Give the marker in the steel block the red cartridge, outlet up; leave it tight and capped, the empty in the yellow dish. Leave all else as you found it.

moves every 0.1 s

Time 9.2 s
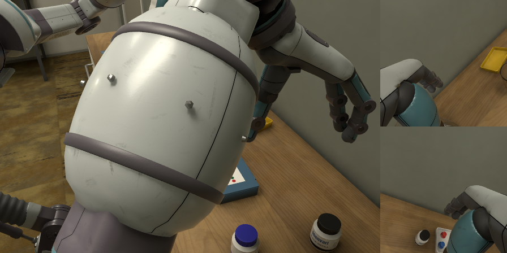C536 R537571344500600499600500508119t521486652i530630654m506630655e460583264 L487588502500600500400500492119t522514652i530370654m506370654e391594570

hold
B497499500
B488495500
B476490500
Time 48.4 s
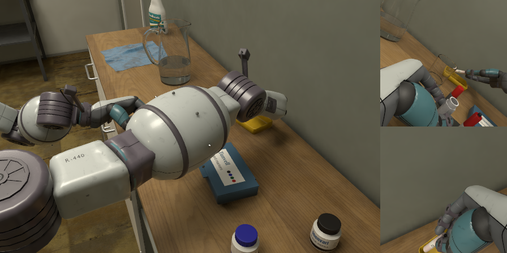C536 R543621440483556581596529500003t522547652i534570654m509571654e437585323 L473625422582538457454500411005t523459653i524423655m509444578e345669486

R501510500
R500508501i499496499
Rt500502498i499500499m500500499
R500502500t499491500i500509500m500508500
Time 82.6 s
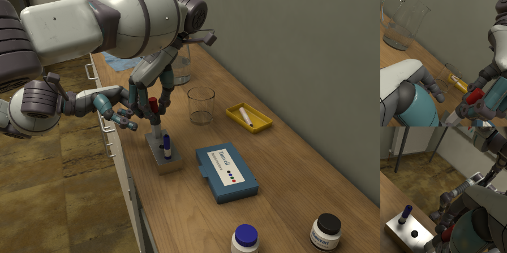C536 R476612420501600500414501449015t519540652i534573654m508577654e429544354 L463619427582538457454500411027t522475653i522409654m509446593e339666493

R500501500500537501500e514531470
R500501500501535501500e512523467
R499501500501527500500
R500500500500499500500t510524492i497491496m499486494
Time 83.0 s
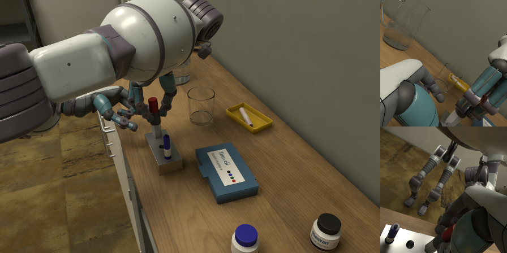C536 R476612419500600499400500493015t515540652i534571654m509579655e434553343 L463620427582538457454500411027t522475653i522409654m509446593e339666493

hold
R499500504
hold
Rt511524492i497489496
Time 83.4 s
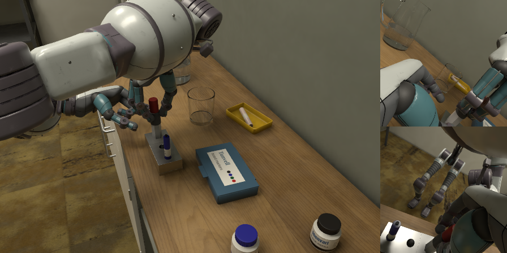C536 R476612420500600499401500484015t518540652i534572654m509578654e433553346 L463620427582538457454500411027t522475653i522409654m509446593e339666493

Rt510522493i498491497m499488495 Lt500501500i500499500
Rt504510498i499496499m500494498 Lt500505500i500496500
Rt499500500i500500499m501500500 L499499502t500507500i500493500
Rt500499500i500501500m500501500 L498497504
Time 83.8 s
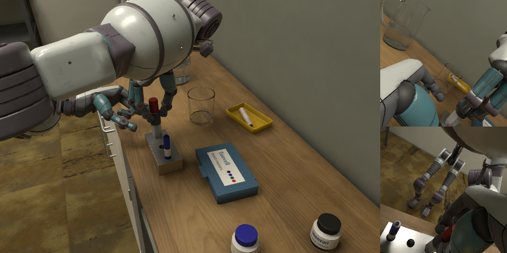C536 R476612420500600499401500484017t517538653i534573654m509578655e433553346 L463619427582538457454500411033t521478653i522405654m509446593e339666493

L497495506t500504500
Rt501500500i500501500m499501500 L497494507
Re501506499 L496493508
R500495500t500497500i499503500m500504500 L496492509
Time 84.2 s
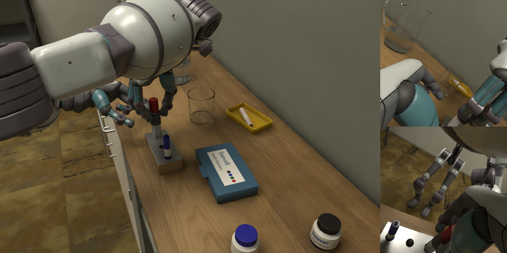C536 R476612420500600499401500484021t517536653i535575654m508580655e433554345 L462617430582538457454500411038t521482653i522402654m509446593e338664495

R500487500t502493500i500511500m500507500 L496492509
R500475500t503489500i499516500m501510500 L495492509
R499467500t503489500i499515500m501511500e494475504 L495492509e498498504
R496461499t502489500i499511500m500511500e492465504 L495492509e498493511
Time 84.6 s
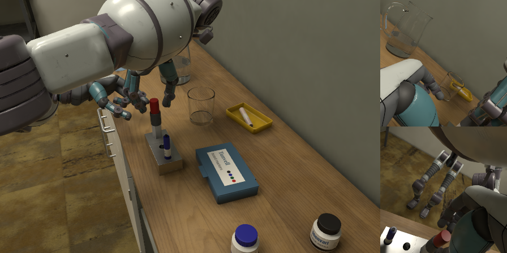C536 R476603420500600499401500484043t520527653i534590654m509590655e432549346 L460614434582538457454500411038t521482653i522402654m509446593e336663498

R492460499t501489500i500510500m500511500e491463501 L495492509
R484463498t501489500i500510500m500511500e495472491 L496492509
R477469498e498480482 L496493509
R475475497m500503500e498481480 L497493508
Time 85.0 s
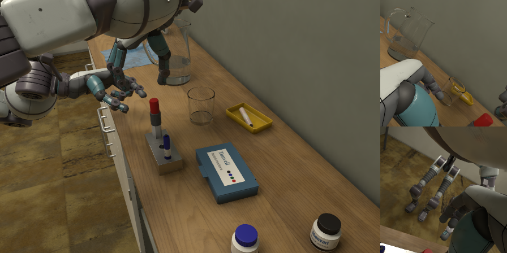C536 R469588420501600499401500484067t521514653i534602654m509603655e430537343 L458611438582537457454500411038t521482653i522402654m509446593e335659503

R476481497e498482485 L497494506
R481487499 L498496505
R487491499
R493495499 L500499501
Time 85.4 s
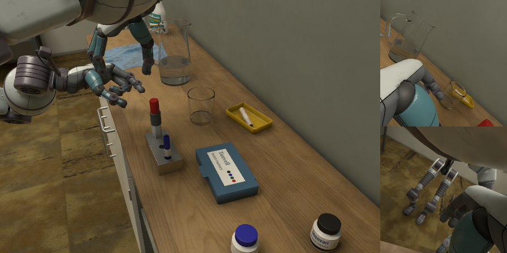C536 R461581419501600499401501484069t521513653i533603654m509603655e429531337 L457609440582538457454500411038t521482653i522402654m509446593e334658505

L500500500
hold
hold
hold
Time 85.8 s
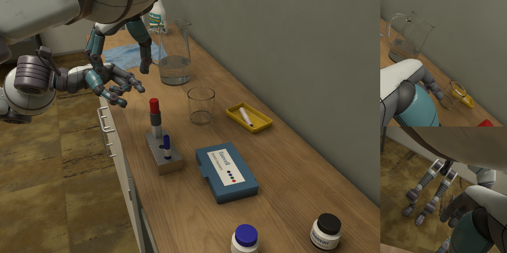C536 R461581419500600499401500484069t521513653i533603654m509603655e429531336 L457609440582538457454500411038t521482653i522402654m509446593e334658505

hold
hold
hold
hold
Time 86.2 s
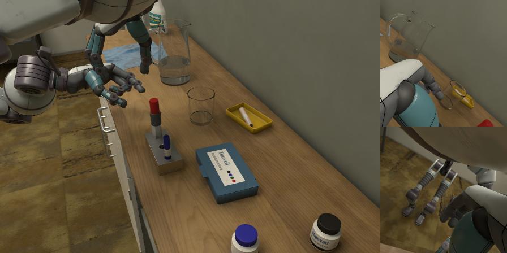C536 R461581419500600499401500484069t521513653i533603654m509603655e429531336 L457609440582538457454500411038t521482653i522402654m509446593e334658505

hold
hold
hold
hold
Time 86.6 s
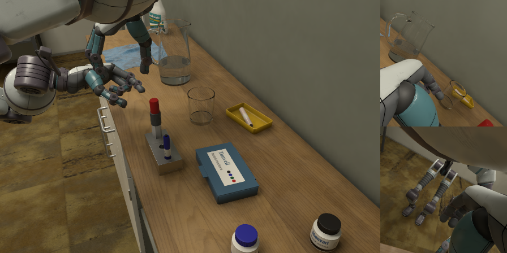C536 R461581419500600499401500484069t521513653i533603654m509603655e429531336 L457609440582538457454500411038t521482653i522402654m509446593e334658505

done
